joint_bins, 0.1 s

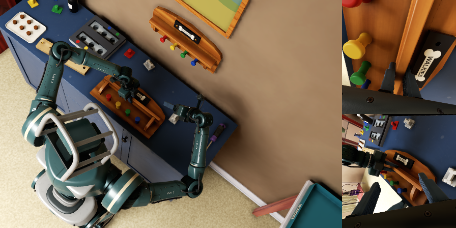R joints 60 39 -35 93 -79 84 11, 510 -121 218, 9 78 -62, 59 -54 -59, 75. L joints 103 31 -117 97 -72 56 147, 473 86 48, 1 -26 -97, 100 1 0, 15. Torso joints 333. Base. Camera -149 -333 1671, 39 12 -91, 61 -78 16

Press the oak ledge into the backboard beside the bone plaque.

128 128 128 128 128 128 128 175 128 128 128 128 128 128 128 57 128 128 128 128
